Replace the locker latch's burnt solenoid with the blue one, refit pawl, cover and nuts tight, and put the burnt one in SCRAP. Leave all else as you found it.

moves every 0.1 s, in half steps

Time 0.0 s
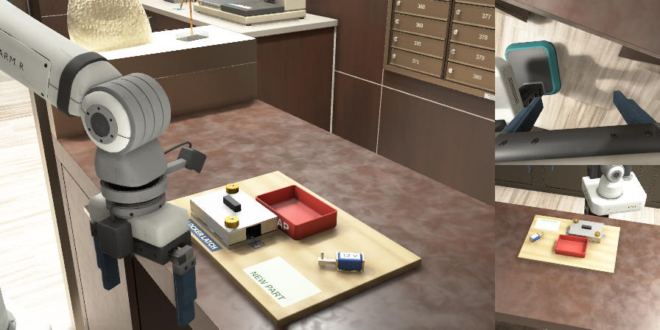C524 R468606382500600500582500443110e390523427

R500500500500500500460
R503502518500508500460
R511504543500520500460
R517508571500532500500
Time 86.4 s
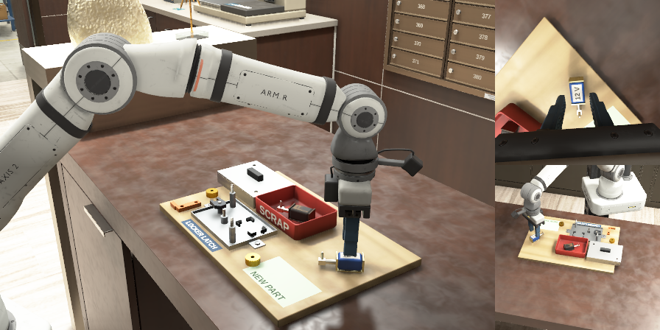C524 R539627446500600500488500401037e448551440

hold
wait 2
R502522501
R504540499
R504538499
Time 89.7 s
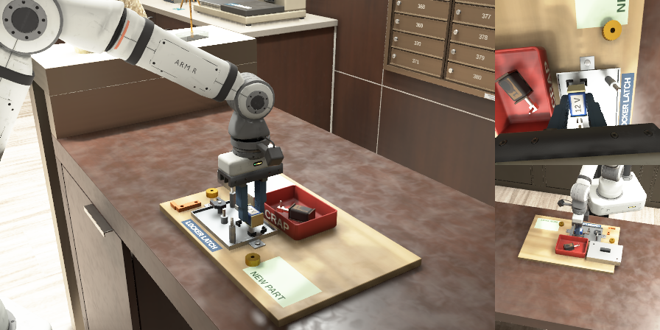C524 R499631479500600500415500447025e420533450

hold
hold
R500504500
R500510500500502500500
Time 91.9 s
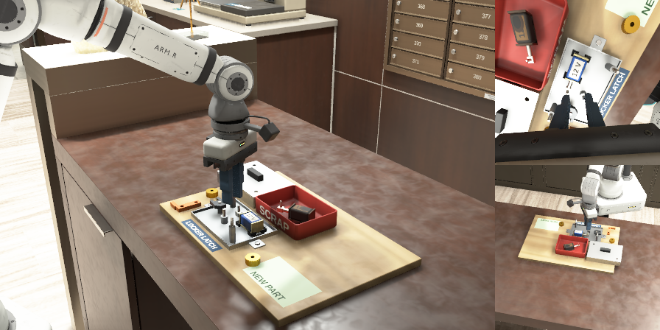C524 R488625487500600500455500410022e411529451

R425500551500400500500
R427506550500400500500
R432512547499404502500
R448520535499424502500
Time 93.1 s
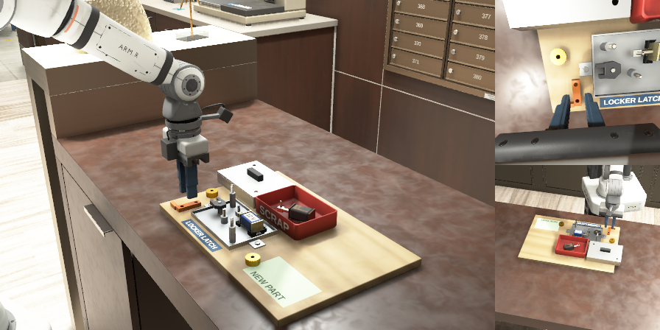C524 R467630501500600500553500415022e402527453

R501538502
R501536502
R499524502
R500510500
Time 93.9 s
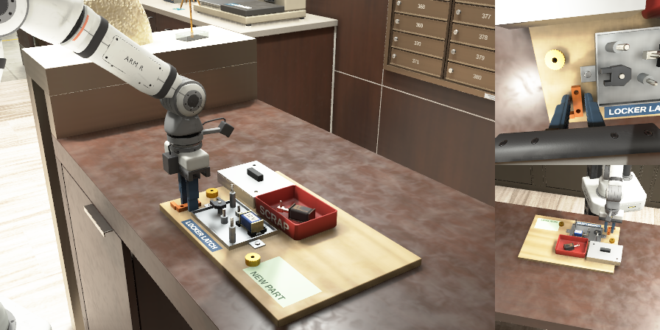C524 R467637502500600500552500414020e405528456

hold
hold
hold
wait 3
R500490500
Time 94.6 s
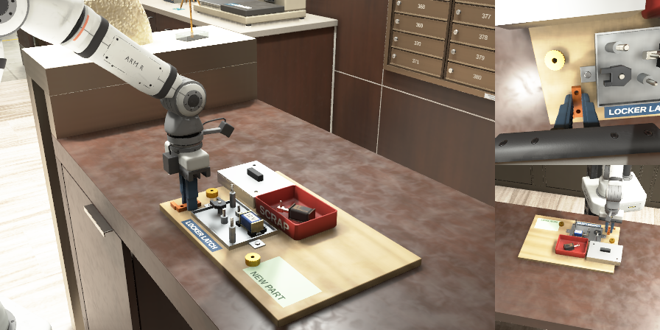C524 R467638502500600500552500414013e405528456

R501476498
R508456494
R521438485
R549430468
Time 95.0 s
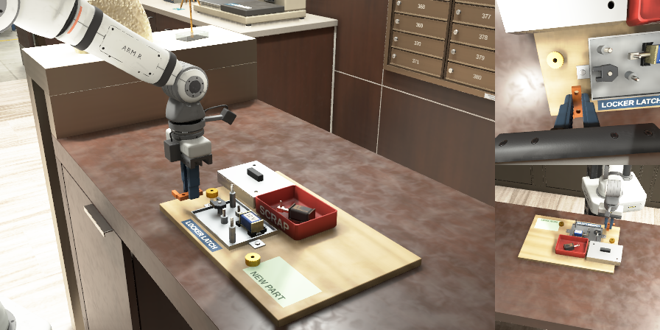C524 R469629500500600500552500414013e402527453

R572434452
R583464445
R576498447500498500500
R554530465
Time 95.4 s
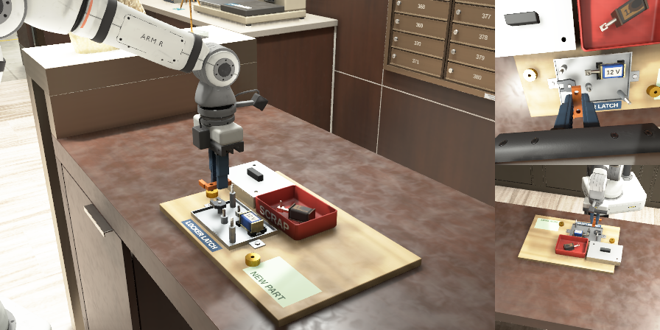C524 R485621489500600500552501415013e408528450

R528546483
R508536494
R501518498
R500506500
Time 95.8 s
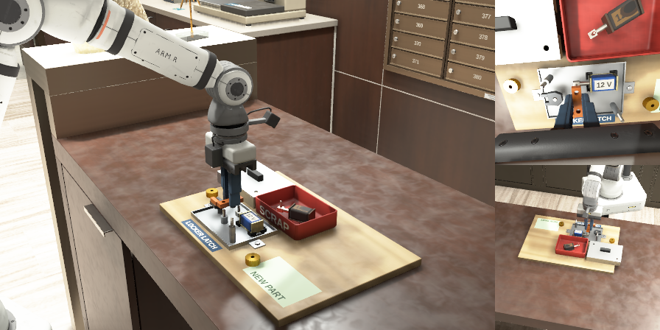C524 R489628487500600500552500415013e413530451

R500502500
hold
hold
R500500500
R499504502
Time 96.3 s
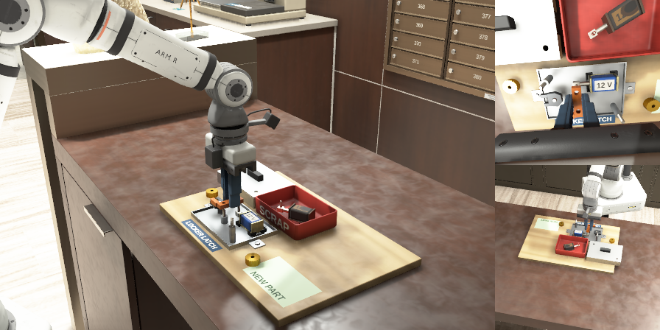C524 R489628487500600500552500415013e413530451

R499512502
R500520500
R500522500
R500520500
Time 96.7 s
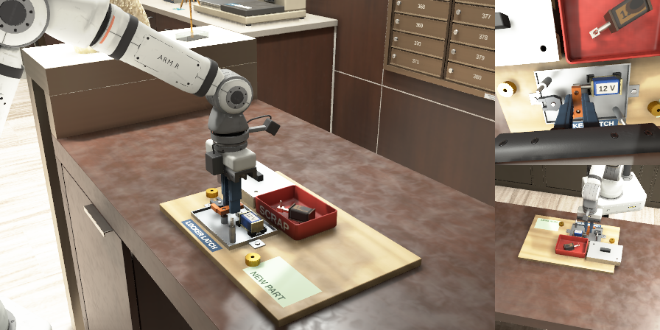C524 R489632487500600500552500415013e414531452

R500512500
hold
hold
R500502500500500500510
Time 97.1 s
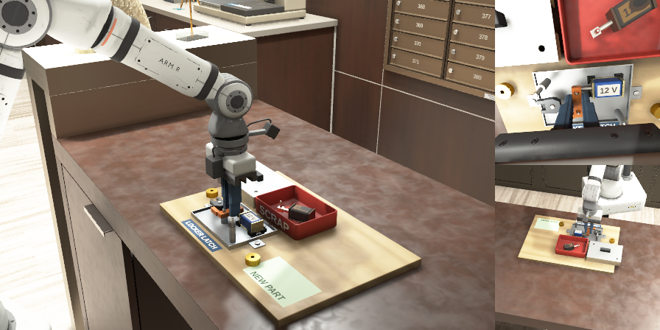C524 R489633487500600500552500415013e415531452

R500502500500500500507
hold
hold
R500488500
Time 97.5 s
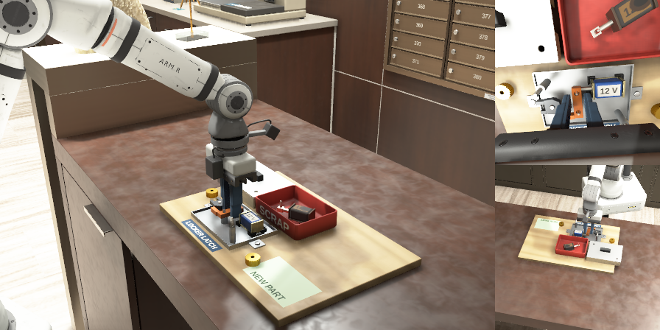C524 R489633487500600500552500415020e415531453

R500472500
R501458504500490500500
R504450514500470500500
R513454535500444500510
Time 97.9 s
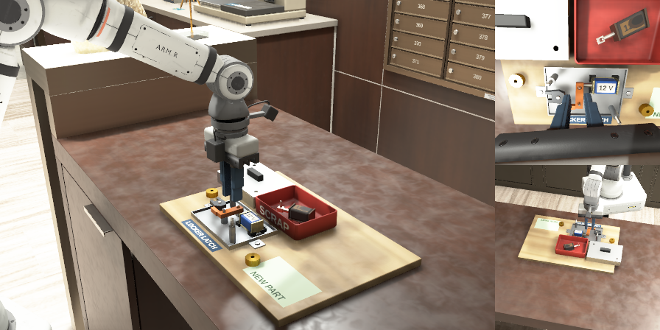C524 R490624489500600500565500424020e413530452

R520464562500418500500
R523482578499404502500
R526496582500400500500
R528506583500400500500
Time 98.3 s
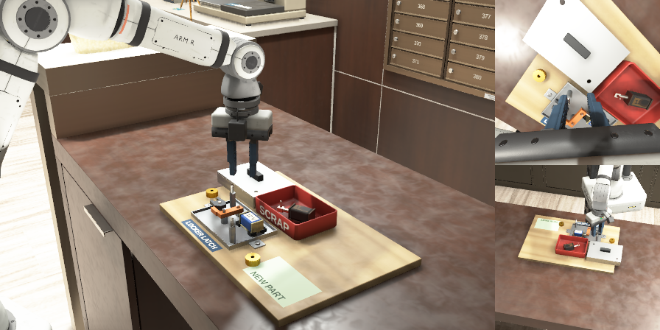C524 R495621506500600500599500486030e418534459

R526510584500398500500
R522512575502410501500
R517506557502430501500
R513502535501454498500
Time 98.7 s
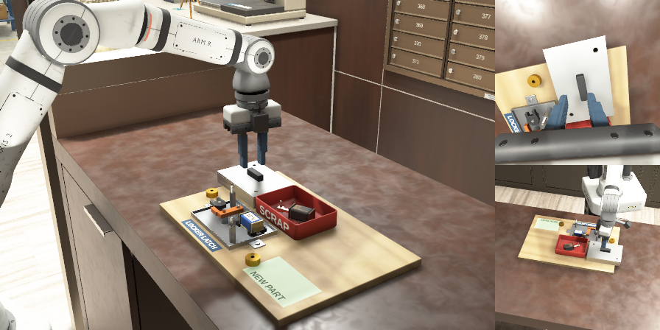C524 R500622520500600499589500545030e426541469

R507502519501476498500
R502500507502490501500
hold
hold
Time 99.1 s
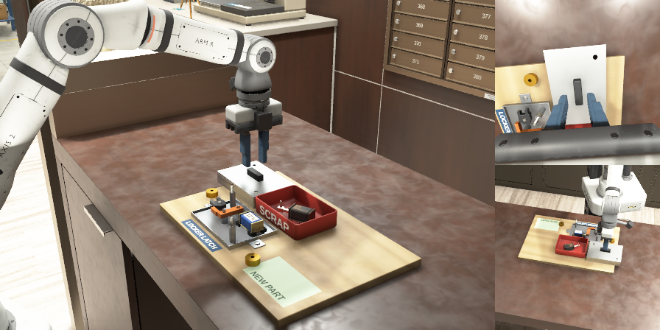C524 R501623522500600500585500552030e427543470

hold
R499520502
R501538504
R501538502498498499500
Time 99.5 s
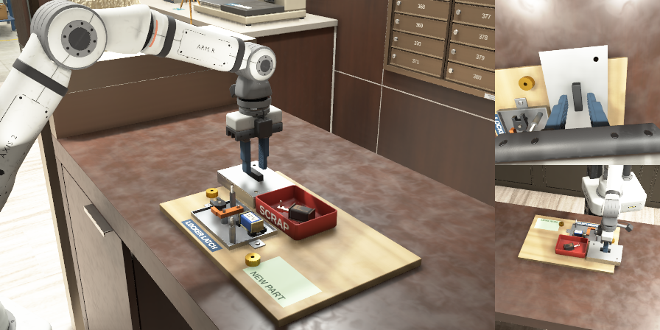C524 R501628523500600500586500552030e428544471

R500524500
R500510500
hold
hold
R500498500500500500470
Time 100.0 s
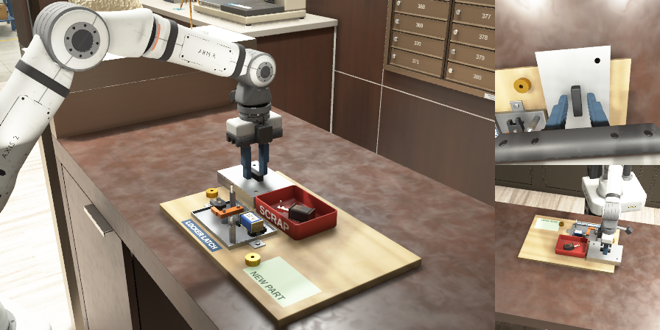C524 R501630523500600499585500552030e428544472

hold
hold
R499500498
hold
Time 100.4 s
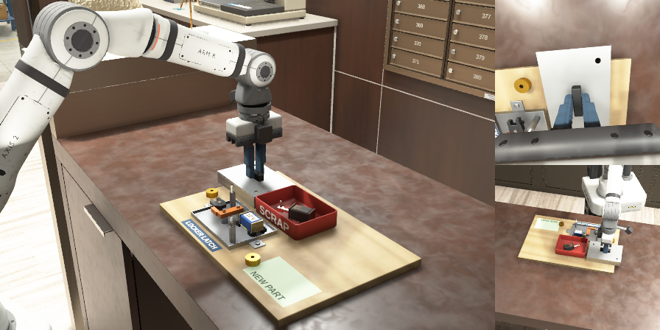C524 R501630523500600499585500552014e428544472

hold
R500500500
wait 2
R500490500
R500478500
R499456496
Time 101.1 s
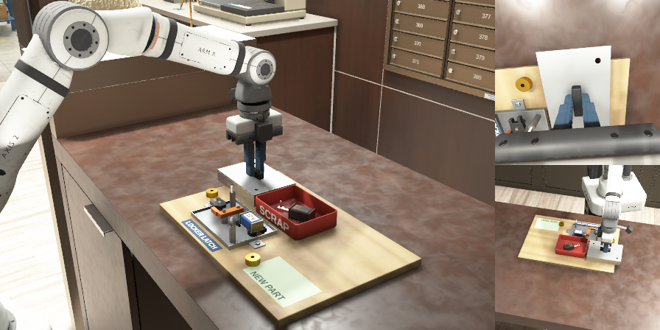C524 R501628523500600499585500552013e428544471

R497438489
R491424466
R482420441
R473440413
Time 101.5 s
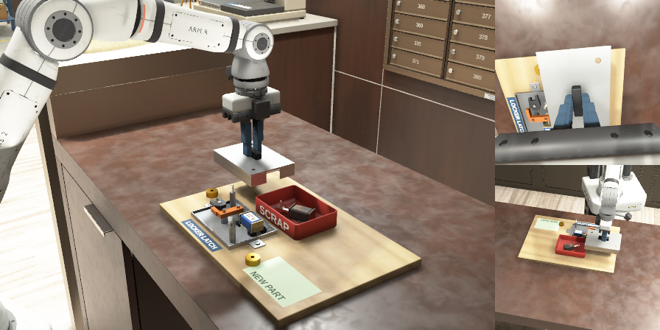C524 R499613515500600500585500553013e422538465

R468468395500502500500
R467498389
R468518393
R475530414
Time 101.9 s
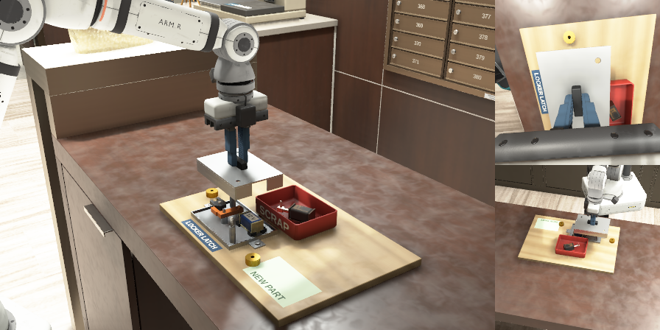C524 R492611492501600500586499552013e411529452

R482536441
R490542470
R496542491
R500526500
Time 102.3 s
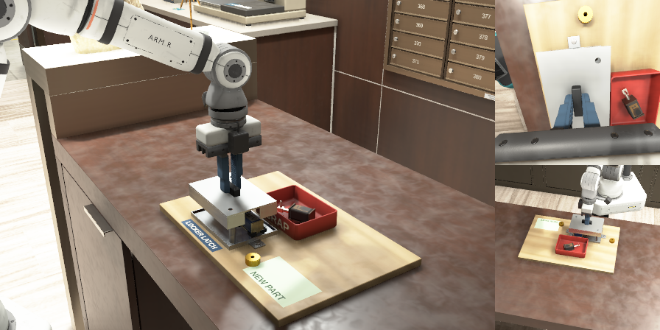C524 R489620484500600500586500552013e410528449

hold
R500498500
hold
hold
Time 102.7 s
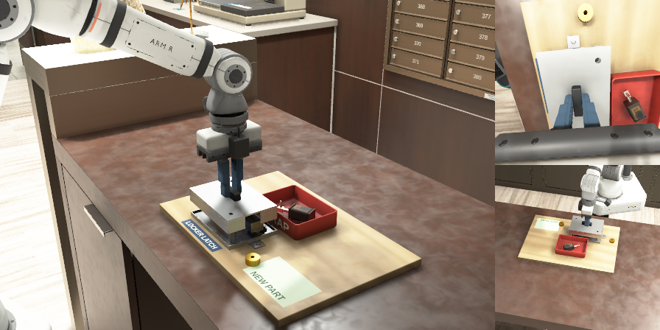C524 R489622484500600499586500552013e410529450

R500504500
R500510500502498501500
R500518500
R500520500
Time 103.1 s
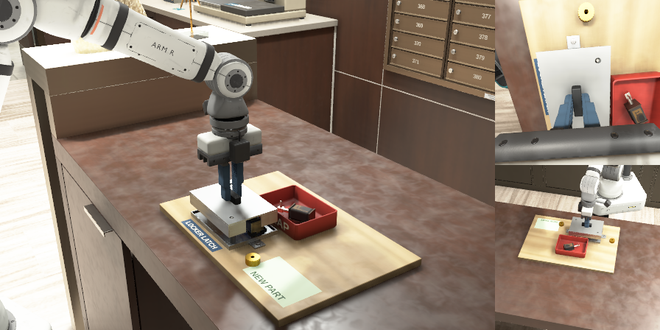C524 R489624484500600500585500553013e411529450

R498520499
R498518499
hold
R500502500
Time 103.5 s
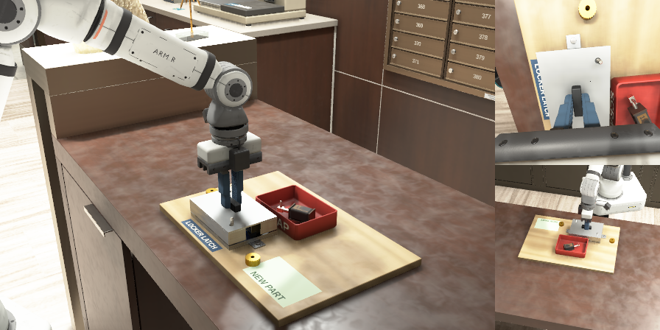C524 R489627484500600500585500553013e412529450

hold
hold
R500504500500500500511
hold
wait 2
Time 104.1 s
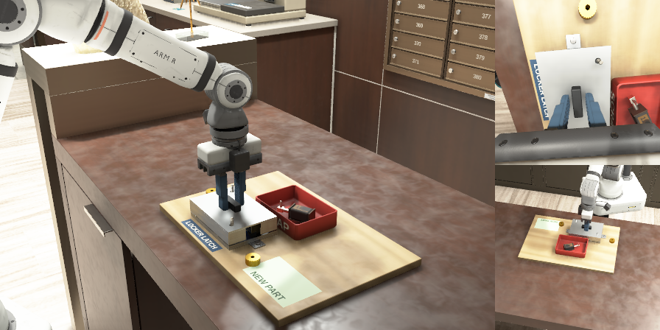C524 R489628484500600500585500553024e412530450

R500488500
R502472501
R496466513
R486474533
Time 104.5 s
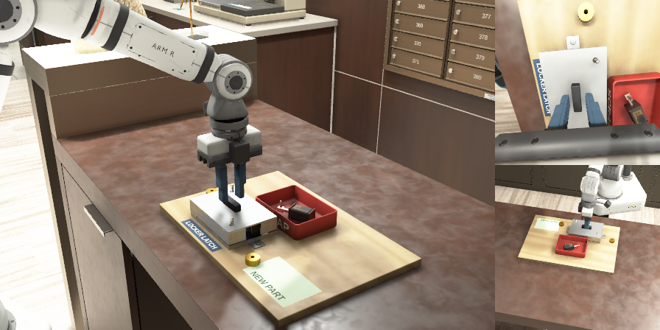C524 R489623485500600500585500552024e411529450

R477486560500500500514
R467496584500502500500
R462510595
R462524595
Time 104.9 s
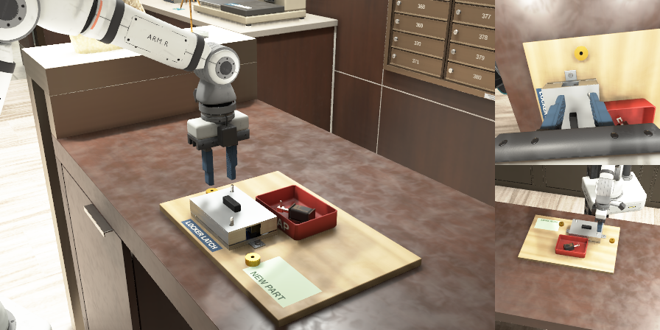C524 R483622502500600500586500552038e410530456

R470532577
R479532550
R490524526
R497514512
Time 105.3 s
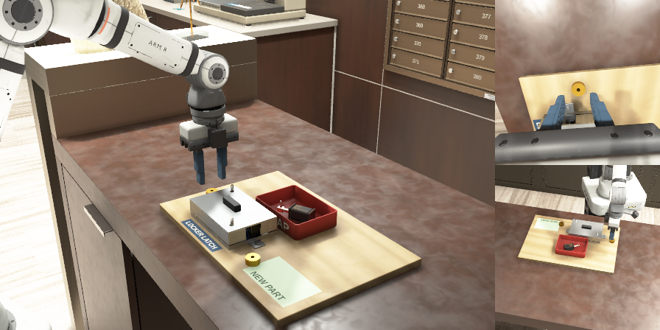C524 R478629514500600500586500552038e411532462

R499506504
hold
hold
hold
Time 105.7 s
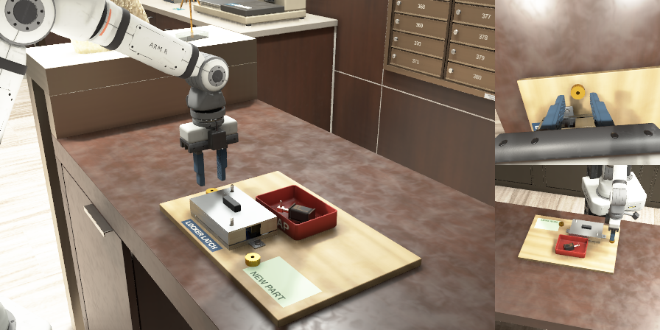C524 R478630515500600500586500552038e412532462

R499520502
R499540502
R501538502
R500522500
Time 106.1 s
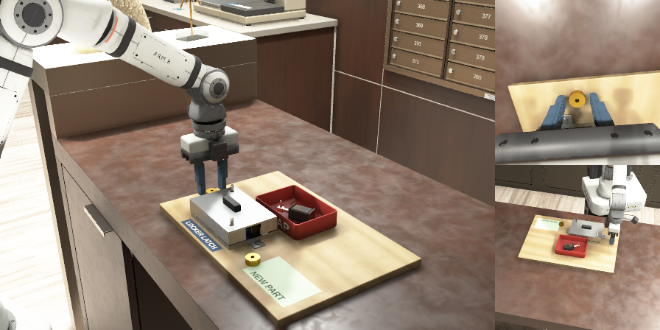C524 R478636515500600500586500552038e414534464

R498510499
hold
hold
R500498500500500500462
hold
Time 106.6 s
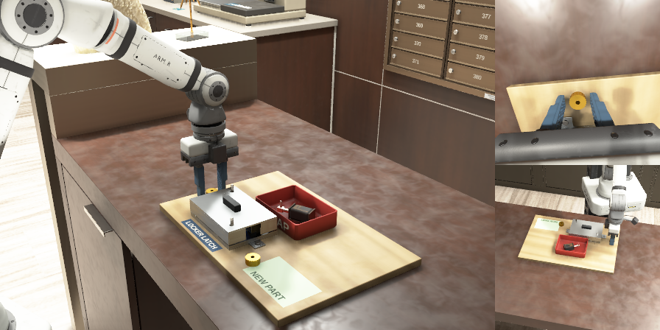C524 R478637515500600500586500552038e414534465

hold
hold
hold
hold
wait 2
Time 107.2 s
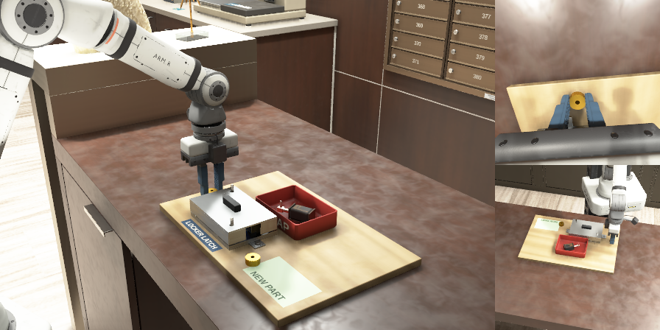C524 R478637515500600500586500552023e414534465

R500490500
R503478497
R510460486
R522444473500502500500
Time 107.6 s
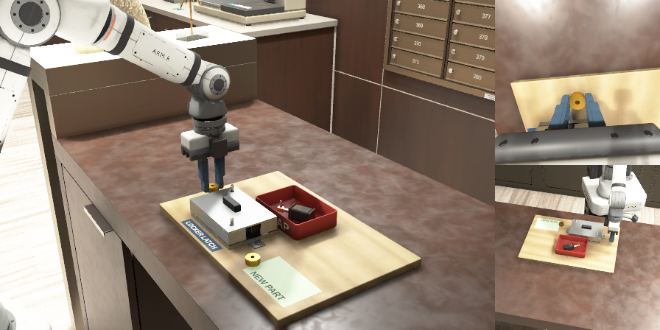C524 R479632514500600500585500552023e413533463

R536436454
R546440440
R542466448
R529494463
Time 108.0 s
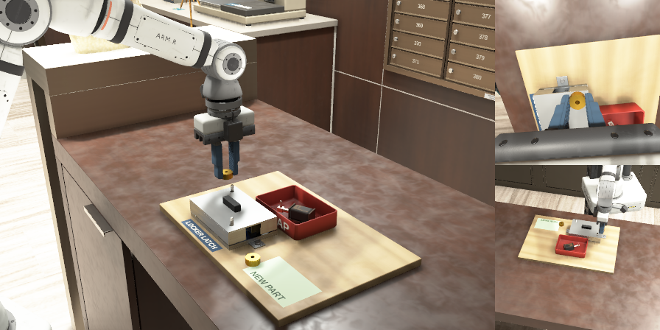C524 R487621503500600501586500551023e413531457

R516508482
R506510495
R500506500
hold
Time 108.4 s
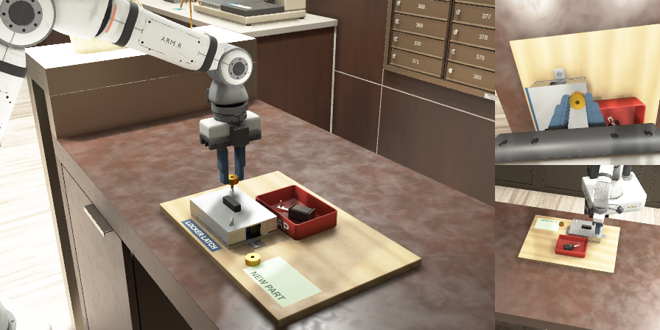C524 R489623501500600500586500551023e414532457

hold
R500506500
R500512500500502500500
R500516500
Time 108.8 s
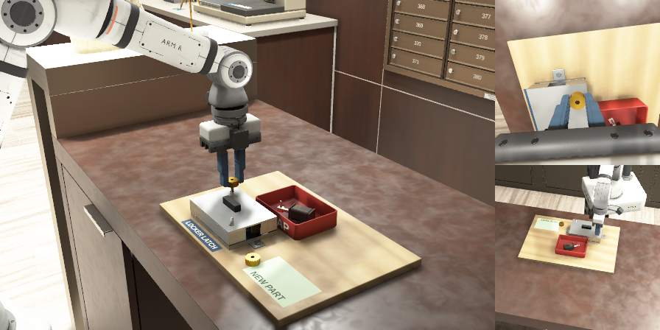C524 R489624501500600500586500550023e415532457

R500514500
R500512500
R500510500
R498506499
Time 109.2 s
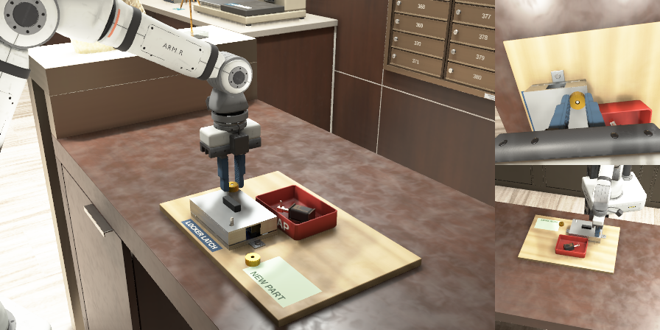C524 R489626501500600500586500550022e415532457

hold
hold
R500504500500548500500
R500504500500598500500
R500504500500618500500
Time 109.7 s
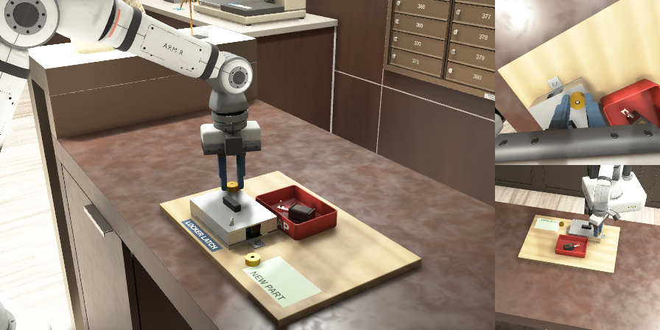C524 R489627501500600500600500506022e415532458

R500504500500620500500
R500504500500620500500
R498502499498620499500
R498502499498620499500
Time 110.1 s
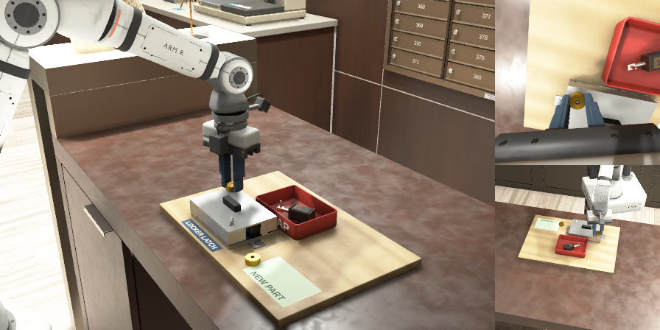C524 R489627501500600500567500426022e415532458

R498502499500620500500
R498502499500620500500
R498502499498620499500
R498502499498620499500
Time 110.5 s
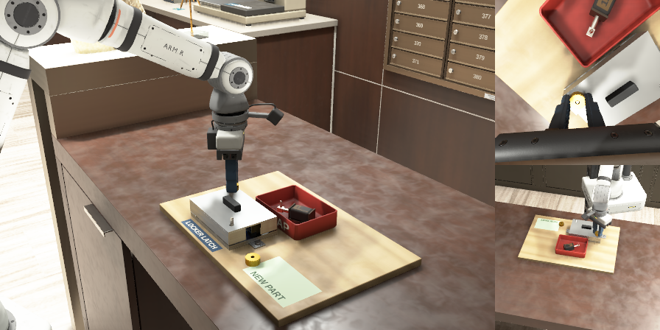C524 R489627501500600500484500401022e415532457

R498502499498620499500
R500502500500620500500
R500502500500620500500
R500502500498620499500
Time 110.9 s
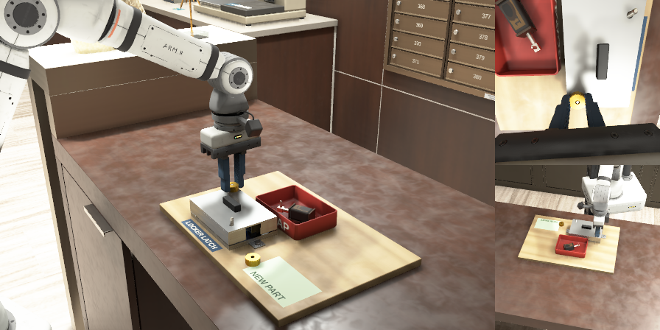C524 R489627501500600500413500451022e415532457

R500502500498620499500
R500500500500620500500
R500500500500620500500
R500500500498618499500
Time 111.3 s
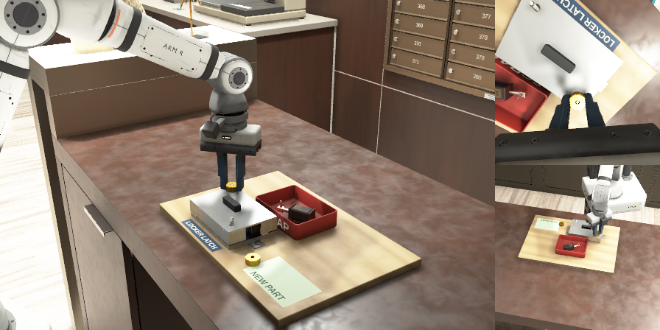C524 R489627501500600500408500538022e415532457

R500500500500610500511
R502500501500570500500
hold
hold
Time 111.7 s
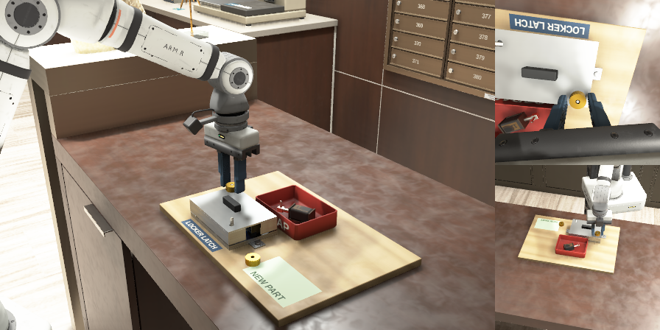C524 R489627501500600500431500573033e416532457

R498500499500500500500
hold
R500500500
hold
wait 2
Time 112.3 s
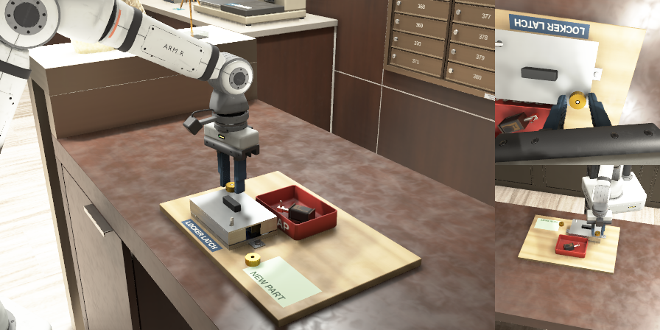C524 R489627501500600500431500573033e416532457

R500500500500450500500
R500500500500400500500
R500500500500384500500
R500498500500382500500
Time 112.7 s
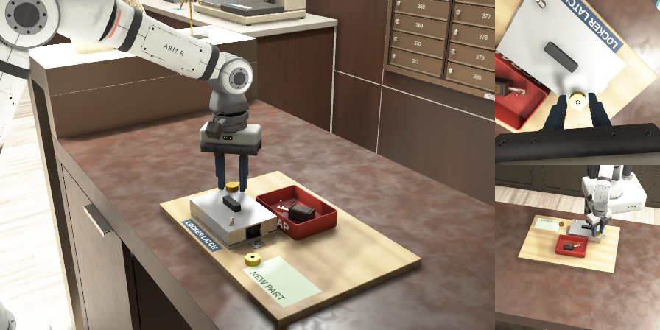C524 R489627501500600500401500511033e416532458

R500498500500380500500
R500500500500382500500
R500500500500382500500
R498500499500382500500
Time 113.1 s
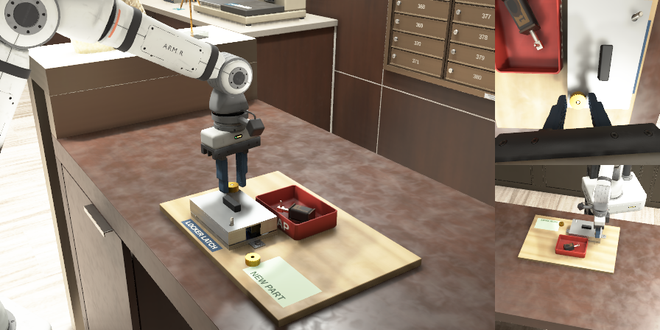C524 R489627501501600500429501429033e415532458

R498500499499382502500
R500500500499380502500
R502500501502380501500
R501500498502382501500
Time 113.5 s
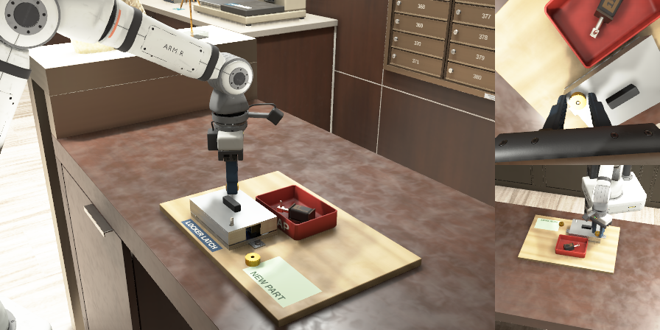C524 R489627501500600501511501401033e415532457

R499498498500382500500
R500500500500382500500
R499500502500382500500
R500500500500382500500
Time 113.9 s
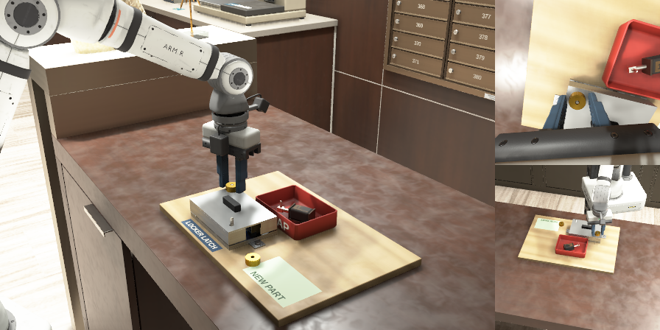C524 R489627501500600500584500446033e415532457

R500500500500380500500
R500500500500380500500
R500500500500382500500
R500498500500382500500
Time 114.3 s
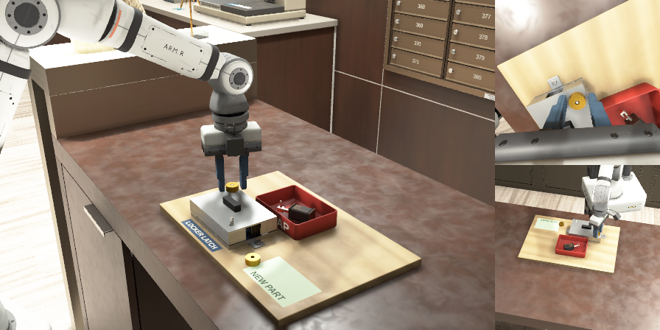C524 R489627501500600500594500533033e416532458

R501498498500382500500
R500500500500382500500
R500500500500382500500
R500500500500380500500
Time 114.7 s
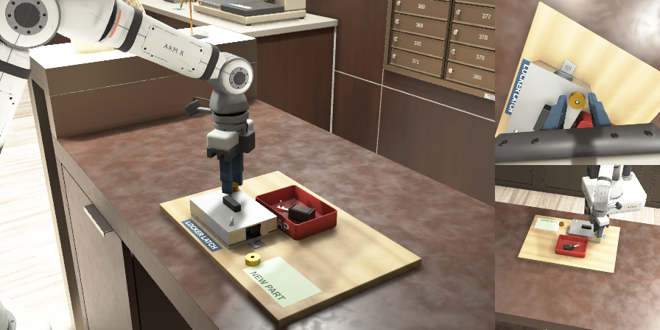C524 R489627501500600500533500594033e416532458

R500500500500380500500
R500500500500390500467
R500498500500432500500
R498498499500476500500
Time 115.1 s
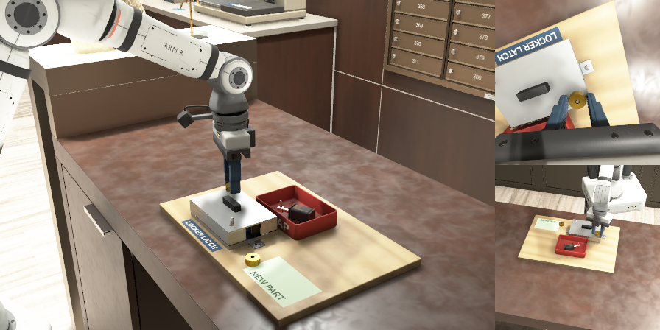C524 R489627501501600500470501595025e415532458

hold
hold
hold
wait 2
R500500500499550502500
